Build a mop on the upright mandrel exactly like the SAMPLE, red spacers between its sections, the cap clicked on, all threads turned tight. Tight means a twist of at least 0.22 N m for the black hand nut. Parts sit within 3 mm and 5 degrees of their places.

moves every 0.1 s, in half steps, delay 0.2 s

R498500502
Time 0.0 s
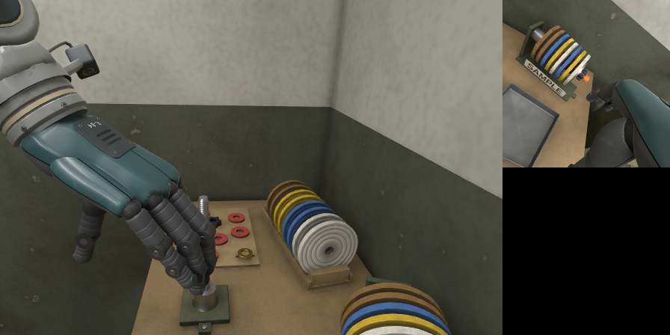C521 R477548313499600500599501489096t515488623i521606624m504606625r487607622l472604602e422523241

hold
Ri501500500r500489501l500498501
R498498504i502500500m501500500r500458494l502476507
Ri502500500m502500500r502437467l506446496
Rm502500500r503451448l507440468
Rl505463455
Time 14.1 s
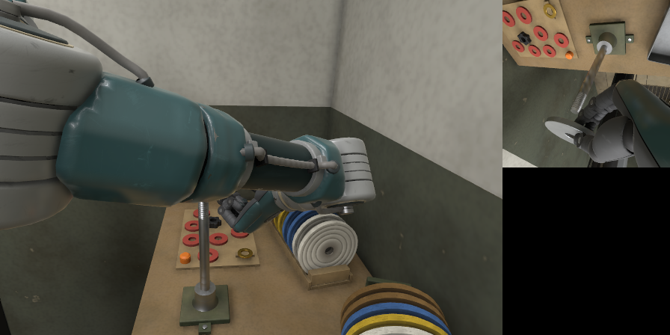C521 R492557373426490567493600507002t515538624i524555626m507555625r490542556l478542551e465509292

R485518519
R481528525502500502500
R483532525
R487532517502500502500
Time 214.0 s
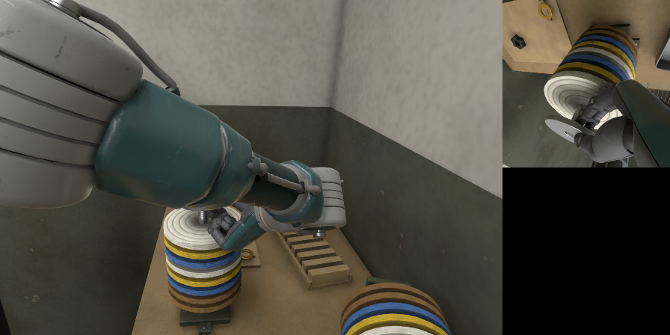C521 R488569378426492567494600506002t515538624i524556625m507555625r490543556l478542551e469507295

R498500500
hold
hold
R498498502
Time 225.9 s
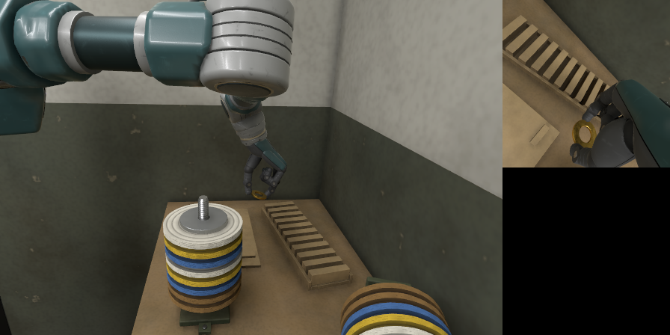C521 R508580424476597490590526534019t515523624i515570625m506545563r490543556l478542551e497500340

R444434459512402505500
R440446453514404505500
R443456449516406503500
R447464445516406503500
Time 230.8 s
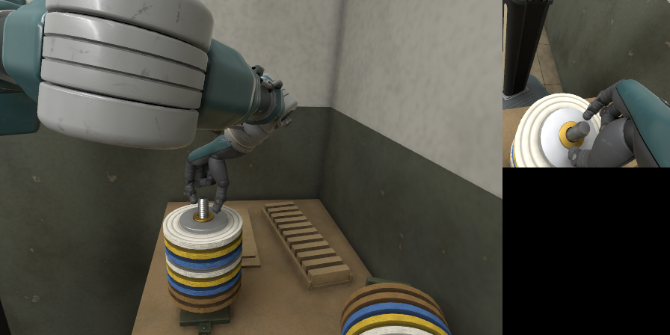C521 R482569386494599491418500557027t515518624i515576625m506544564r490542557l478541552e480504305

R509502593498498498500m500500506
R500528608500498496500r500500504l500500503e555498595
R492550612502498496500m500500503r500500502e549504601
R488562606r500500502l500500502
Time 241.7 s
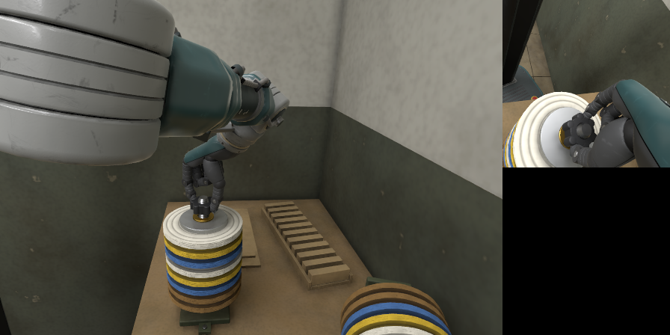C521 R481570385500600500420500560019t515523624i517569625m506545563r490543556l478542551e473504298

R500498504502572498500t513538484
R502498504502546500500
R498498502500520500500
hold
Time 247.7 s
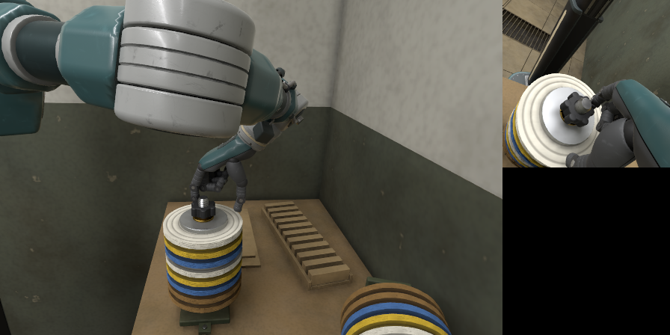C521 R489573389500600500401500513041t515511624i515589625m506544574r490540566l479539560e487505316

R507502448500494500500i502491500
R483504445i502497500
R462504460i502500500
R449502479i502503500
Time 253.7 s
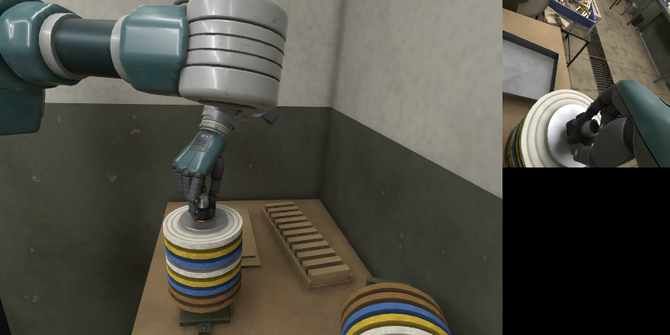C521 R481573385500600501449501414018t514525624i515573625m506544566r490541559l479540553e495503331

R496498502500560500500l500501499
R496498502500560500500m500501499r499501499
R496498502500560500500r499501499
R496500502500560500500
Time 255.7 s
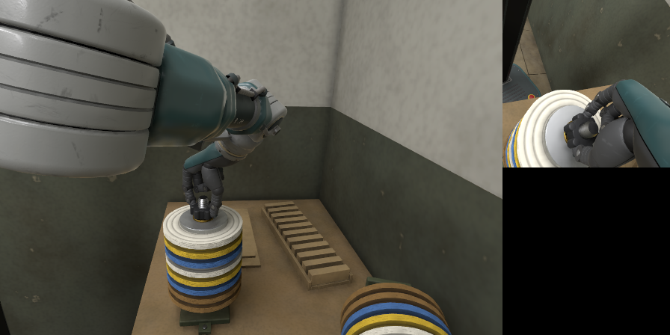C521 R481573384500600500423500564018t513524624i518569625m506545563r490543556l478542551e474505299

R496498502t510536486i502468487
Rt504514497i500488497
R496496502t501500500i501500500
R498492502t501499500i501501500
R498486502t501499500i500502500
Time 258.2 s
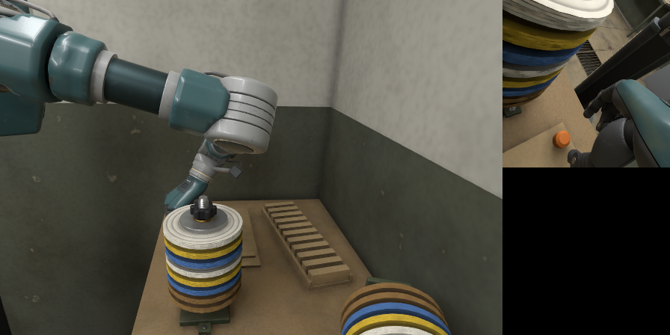C521 R465610419500600500426500433030t515515624i515577625m506543574r490540566l478539559e496527369

R498508500500500498500
hold
hold
hold
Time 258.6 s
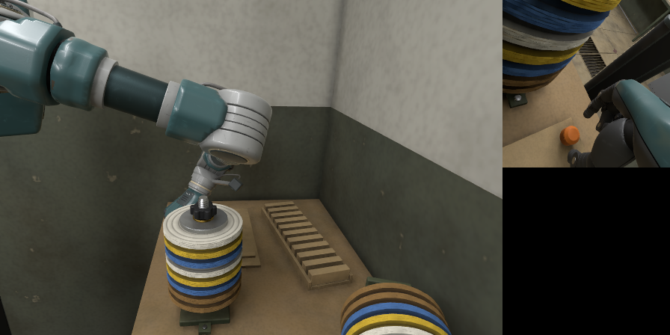C521 R464618419500600500429500429030t515515624i515577625m506543574r490540566l478539559e494530371

hold
R498498500
hold
R498498500
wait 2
R500510500
R500522500
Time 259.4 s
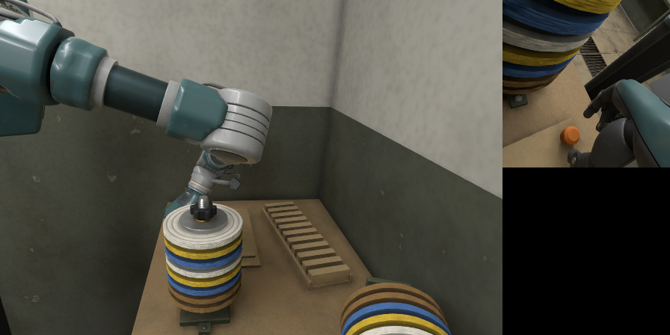C521 R464618419500600500429500429030t515515624i515577625m506543574r490540566l478539559e495530371

R500530500
R498530500
R498526500
R498518500
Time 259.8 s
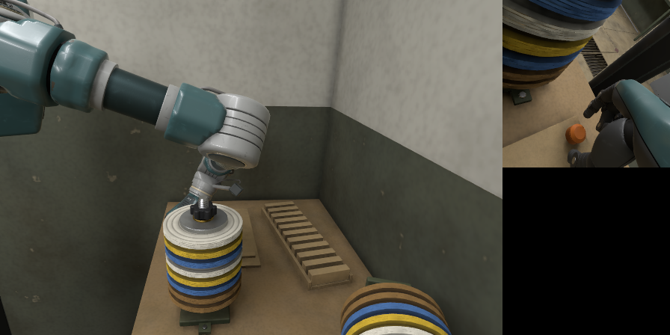C521 R465622419500600500429500429030t515515624i515577625m506543574r490540566l478539559e494532371

R498512500
R496508500
hold
R498500502
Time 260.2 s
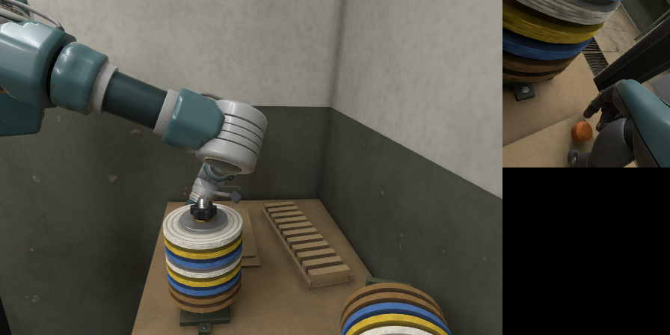C521 R465626418500600500429500429030t515515624i515577625m506543574r490540566l478539559e493535372

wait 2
R498500500
Rt500505500i500495500
hold
Ri500495500
Rt500503500i500495500
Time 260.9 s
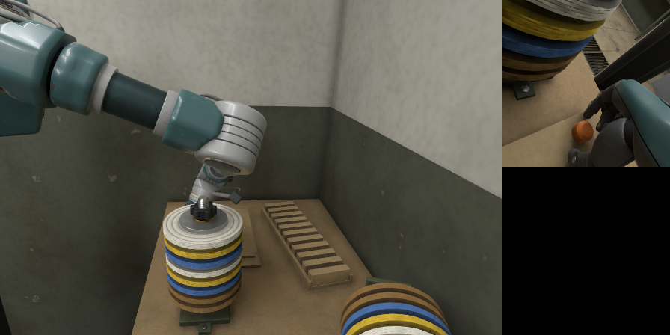C521 R465626418500600500430500429028t515517624i515576625m506543574r490540566l478539559e492535372

Rt500503500i500495500
Rt500503500i500495500
Rt500503500i500495500
Rt500503500i500495500
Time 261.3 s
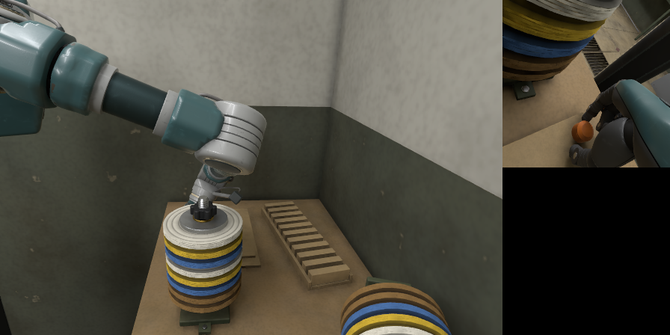C521 R465627418500600500429500429019t515522624i515569626m506543574r490540566l478539559e492535372

Rt500503500i500494500
Rt500504500i500494500
Rt500501500i500498499
Rt500506499i501494498m500500499r500500499
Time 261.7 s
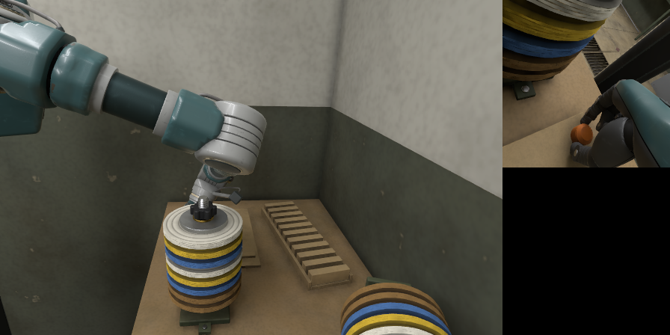C521 R465627418500600500429500429014t515524624i515563626m506543574r490540566l478539559e492535372

Rt501512497i502489496m500500497r500500497l501500497
Rt501515496i502487495
R498496500i502487496m500500497r500500497
R498490500t501514497i502486496m500500497r500500497l501501498e504490502
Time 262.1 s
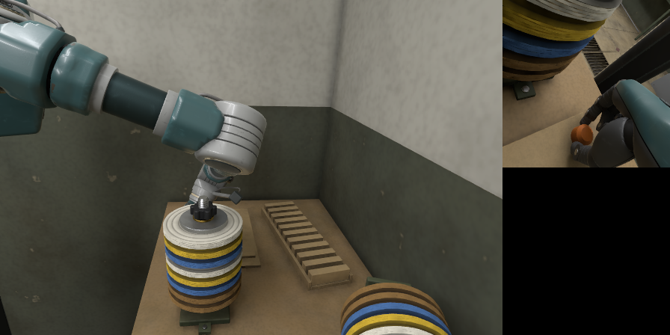C521 R465627418500600500429500429012t515526624i516562625m506544572r490540564l479539558e492535372

R498480502m500500497l501501498
R498470502m500500497r500500497l500501498
R498458500
R500448500500504500500m500500497r500501497l500500498
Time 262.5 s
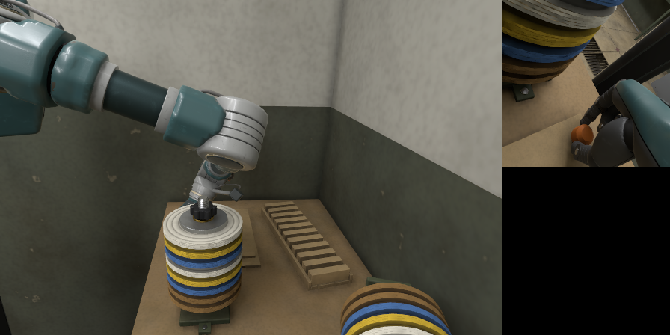C521 R465624419500600500430500429011t515526624i516561625m507544569r490540561l479540555e493534372

R502428498498510502500
R508402496498520504500t502514496m500500497r500501498l500501498e518448465
R514380495498530504500e521434451
R520372493498538504500m500501498r500501498e517434441
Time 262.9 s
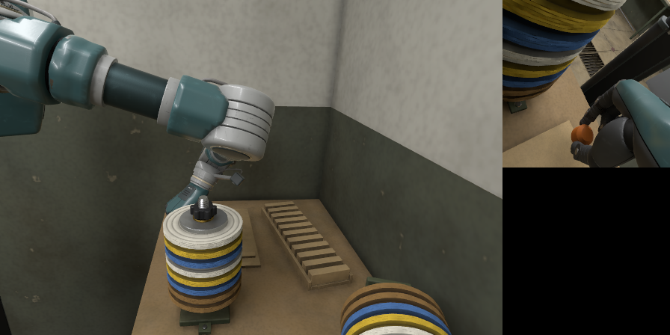C521 R465612418500600499426499432011t515526624i516561625m507544566r490541558l479540553e495528369

R520370493498546504500e512436435
R522370493498552502500
R523372485498558498500m500500499r499501499l500500499
R524378471498560496500
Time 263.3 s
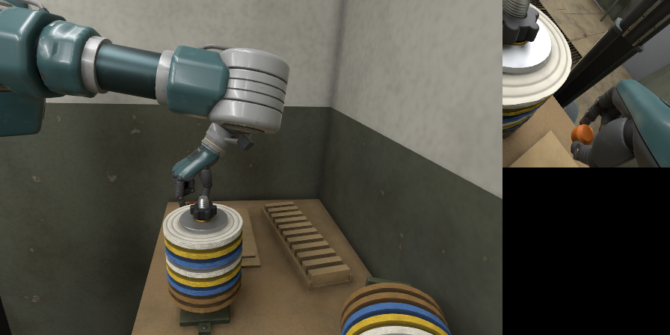C521 R470586417497600499411497455012t515526624i516561625m507545563r490542556l478541552e499515358

R527392447498556494500e480448387
R532412420498546496500e465456376
R533440404500534498500e455474375
R533472404500524500500e452490393
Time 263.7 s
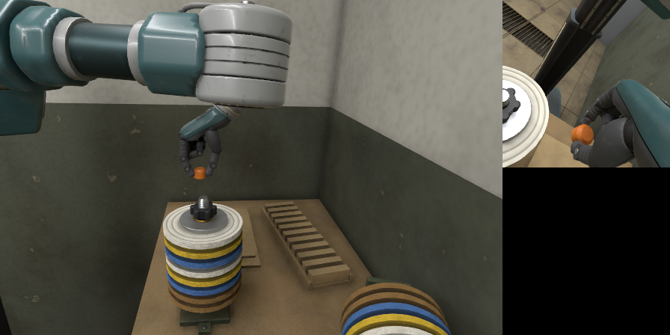C521 R476563409500600500400500493012t515526624i516561625m507545563r490543556l478541551e497504339

R528496423500514500500e460504422
R519512451e474510455
R509516476e487508477
R502510494498500500500e496502494
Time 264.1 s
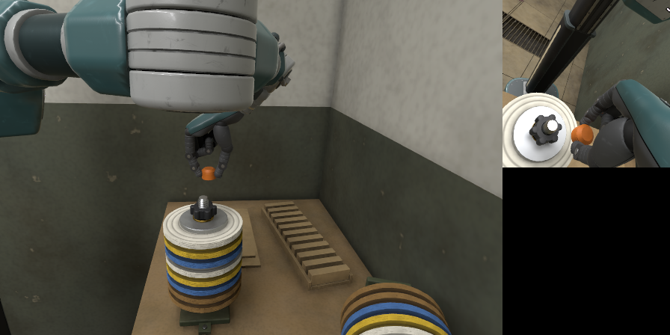C521 R482557392500600501400500508012t515526624i516561625m507545563r490543556l478541551e488501317

R498502500
hold
R496500500
hold
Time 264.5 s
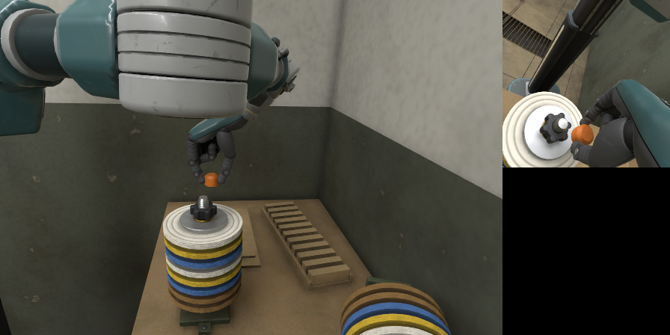C521 R484559389500600500400500509012t515526624i516561625m507545563r490543556l478541551e487501315

hold
R493502490
R487504477
R482506469
R484508471
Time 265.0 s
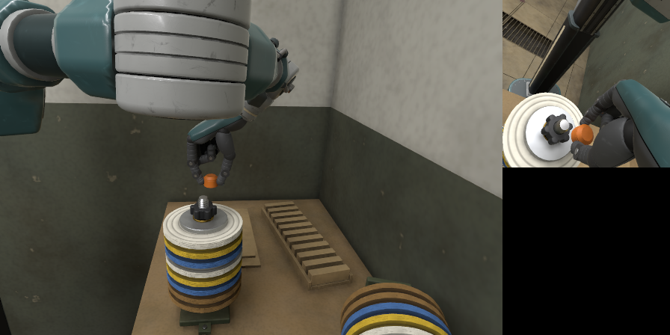C521 R483560389500600500400500509012t515526624i516561625m507545563r490543556l478541551e486502314

R487512483
R492514496
R494512504
R494512506
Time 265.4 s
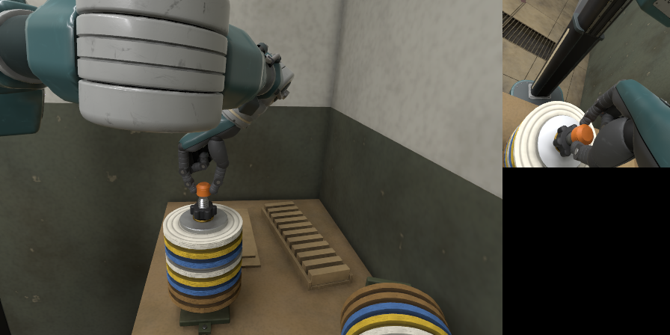C521 R481562383500600500400500509012t515526624i516561625m507545563r490543556l478541551e483502309

R496510504
R498510500
R498506500
Rt503514497
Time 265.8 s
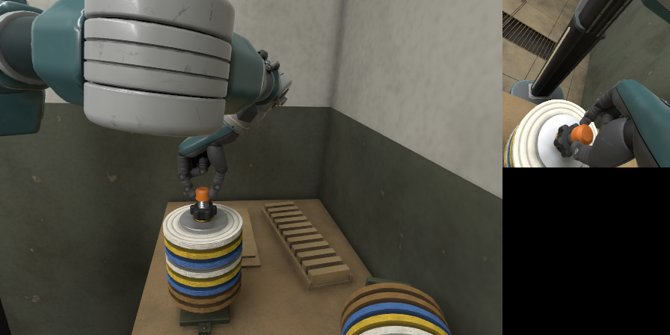C521 R480564384500600500400500508012t515526624i516561625m507545563r490543556l478541551e483503309

hold
hold
R498502500t503524492i504478491m500500501r500500501l501500501
R498506500t504536484i507466482
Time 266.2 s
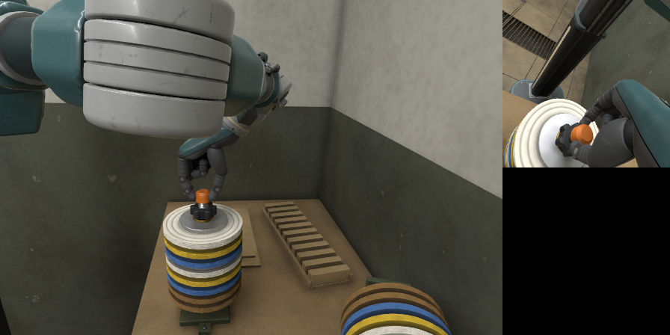C521 R480565384500600500400500509012t516526624i516561625m507545563r490543556l478541551e483504309

R498510500t504538483i506464480
R496512500t505538483i505462479
R498512504m500500499r500501499
R498512504l500500499
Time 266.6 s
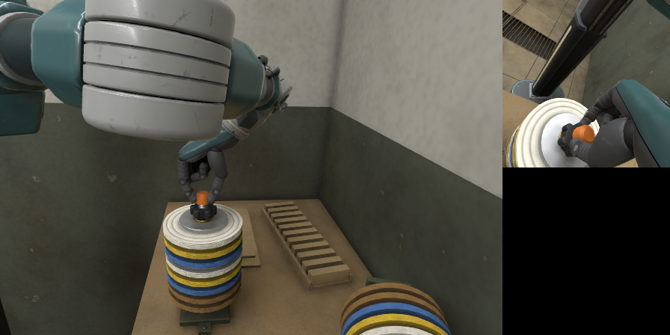C521 R480566383500600500400500509008t518529623i516560625m507545563r490543557l478541552e483504309

R498514504t502537483i508464480
R498520502
R498522502
R500524504
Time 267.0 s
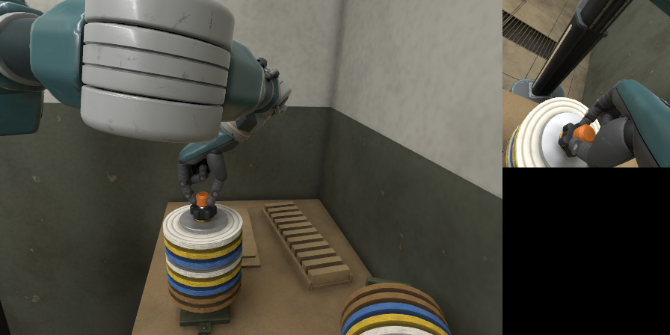C521 R480567383500600500400500509008t519529624i516560625m507545563r490543556l478542551e483504310

R503518510i507468481
Rt495517492i506472484
hold
Rt494518491i506473484
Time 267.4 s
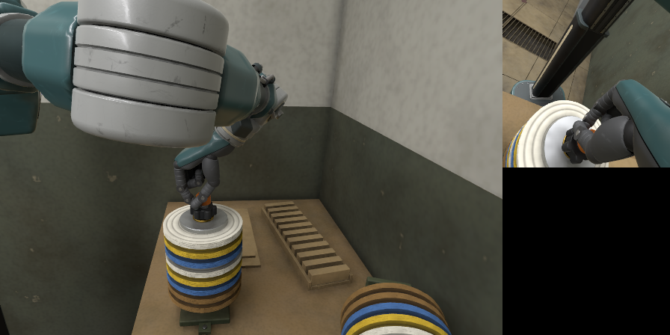C521 R478569382499600499400499508000t526548617i517549621m507545562r490543556l478541551e483505310

Rt494520489i506472483
Rt496519490
R508506506t494508497i503484492m500500502r500499502l500499501
R502498502t491485504i499509501m500499507r500499504l501499503
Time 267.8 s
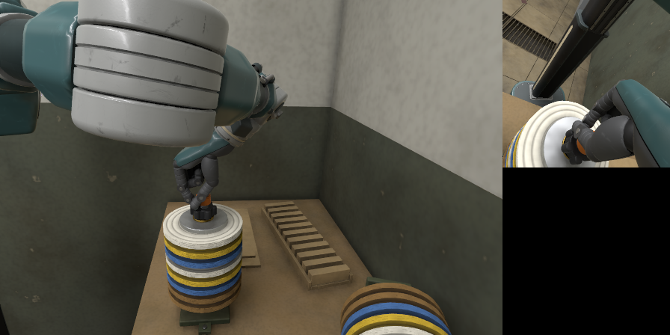C521 R478569382499600499400499508000t526548618i518548622m507545562r490543556l478541551e483505310

R498494496t489469506i498527503m499499510r500496507l501498507
R494490492t489469505i498527502r500498508l501499505
R493484490t491477502i498520502m500500505r500499505
R493480490m500500502r500500502l500500502
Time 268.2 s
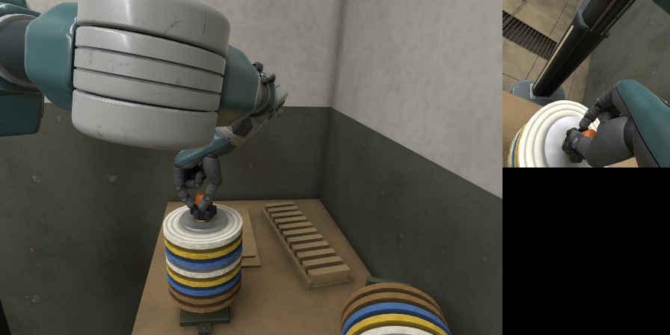C521 R479569382500600500400500508010t520529624i516565625m506543571r490540562l479539556e482505308

R496474494t499498500i500502500r500500501
R502472498t500501500r500500501l500500502
R514474505
R524476509
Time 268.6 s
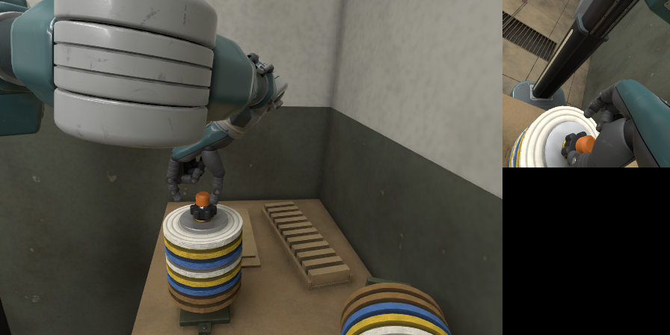C521 R478565380500600500400500508031t514514624i515578626m506543574r490540565l479539558e481504306

R533482516
R537488518
R533494516
R525498511
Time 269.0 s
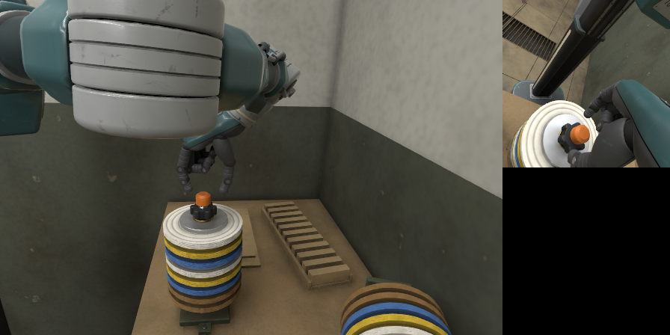C521 R483560381500600500400500508030t515515624i515578625m506543574r490540566l478539559e482503308

R514500507
R504500504500500498500
hold
hold
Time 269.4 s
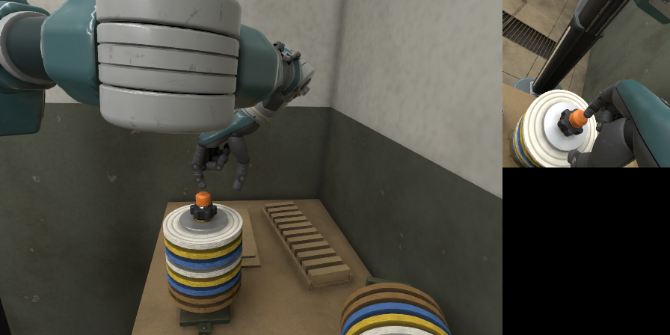C521 R489560384500600500400500509030t515515624i515578625m506543574r490540566l478539559e484503311

R496500500
R496504500
R496508500
R498510502
R498512502
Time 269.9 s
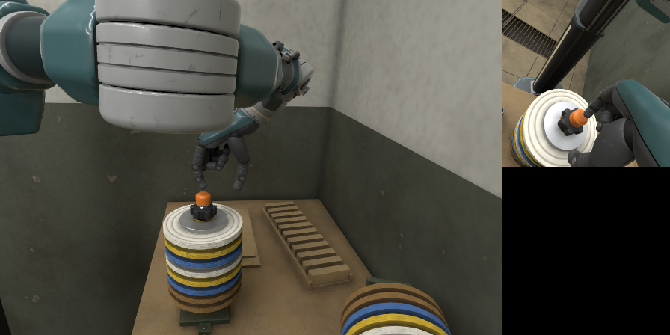C521 R489560384500600500400500509030t515515624i515578625m506543574r490540566l478539559e484503311

R498512502
R496510500
R496512500
R498516500
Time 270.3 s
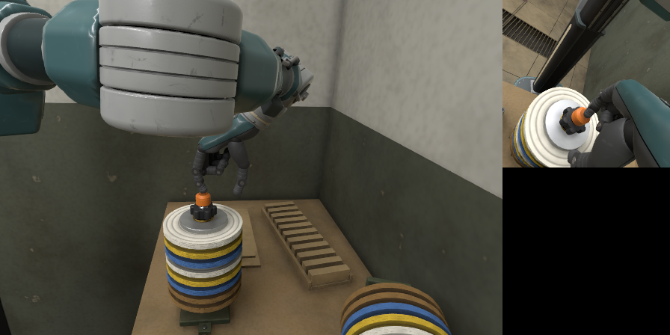C521 R489562384500600500400500509030t515515624i515578625m506543574r490540566l478539559e485504312

R500520500e502494500
R500524500i499502501
R500526500
R500530500i499502502
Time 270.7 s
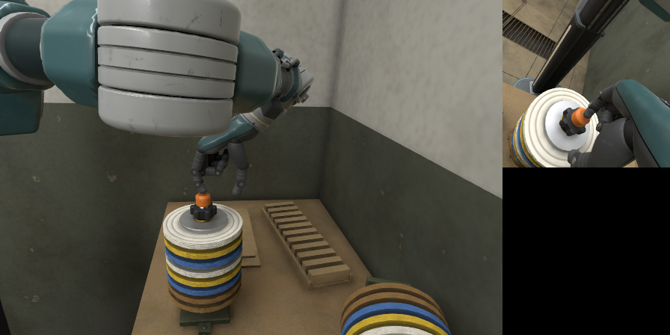C521 R488562384499600500400499508029t515515624i516577624m506543574r490540566l478539559e485503312

R500534500i499503502
R500500500500500496500i499504502
Ri499505502
Ri500506501
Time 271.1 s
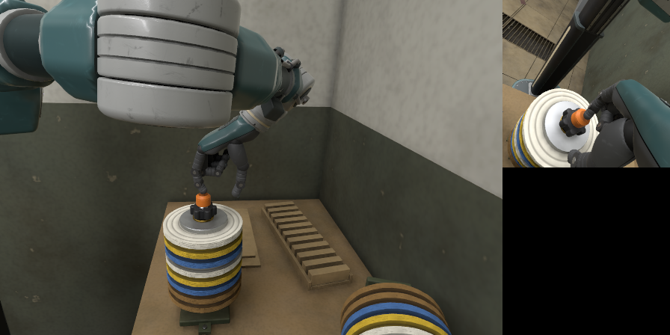C521 R488563384497600500400497508028t515515624i515575624m506543574r490540566l478539559e485503312

Ri501500500
hold
hold
R498498500498502496500t500495500i500506499
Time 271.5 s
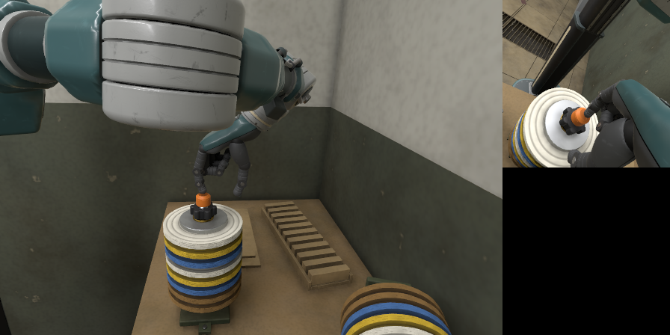C521 R489562384498600500400498508030t515515624i515579626m506543574r490540566l478539559e485503312

R498492498t500489500i500513499
R496482500t501488500i501517499
R496468500i500508500
R492450502i500501500
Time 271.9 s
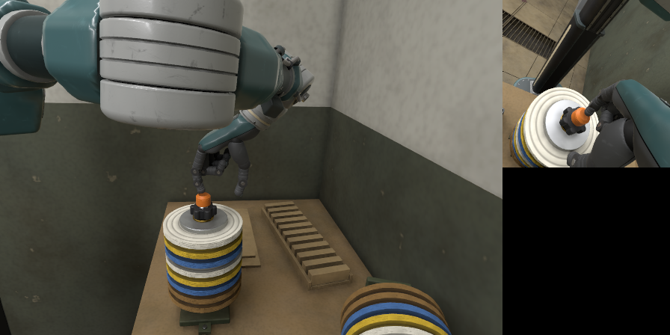C521 R489562384499600500400499509034t514513624i515581625m506543574r490540566l478539559e485503312

R490436501t500499500i500497500
R482428503
R476428503e494476494
R470436502
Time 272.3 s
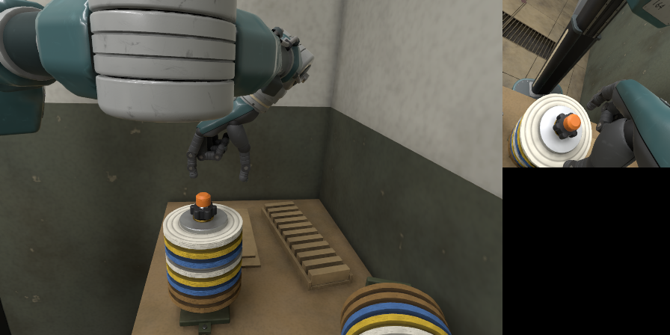C521 R488553384500600500400500509050t515503624i515592625m506543574r490540566l478539559e484501311

R468446500
R470462500
R478474501
R486488501
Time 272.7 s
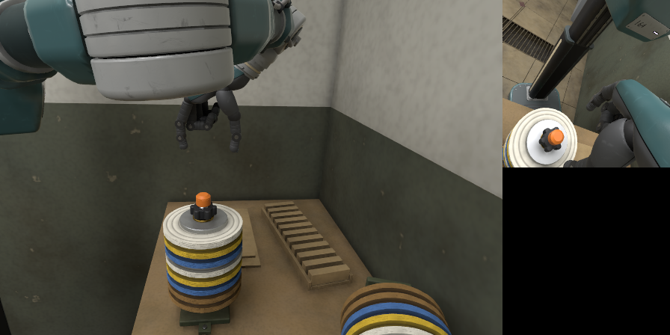C521 R483540384500600500400500509049t515503624i515591625m506543574r490540566l478539559e483497310

hold
R496500502
hold
hold
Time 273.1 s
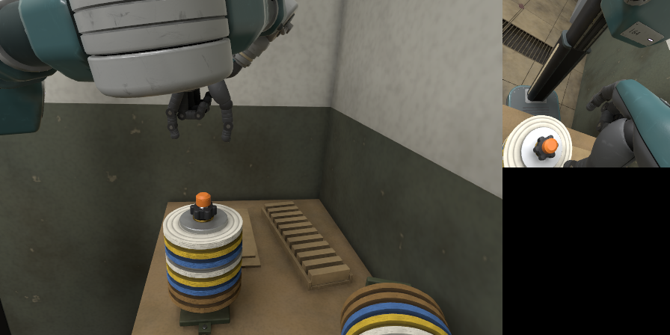C521 R480536384500600500400500509049t515503624i515591625m506543574r490540566l478539559e483496309

hold
hold
R496500502
hold
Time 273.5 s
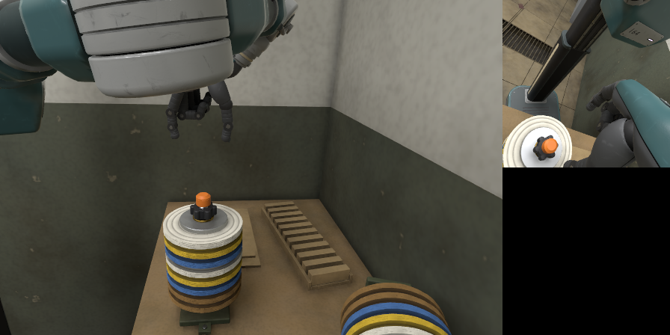C521 R480536384500600500400500509049t515503624i515591625m506543574r490540566l478539559e483496309

hold
hold
hold
hold
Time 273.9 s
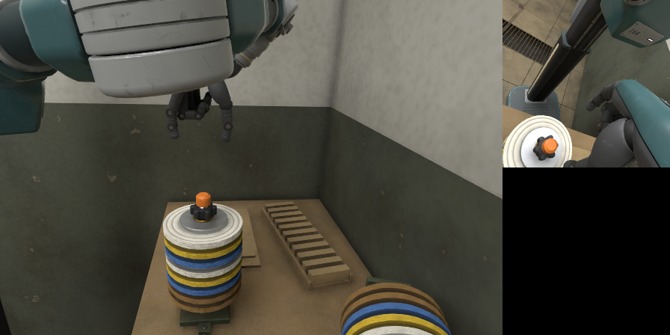C521 R480537384500600500400500509049t515503624i515591625m506543574r490540566l478539559e483496309

done
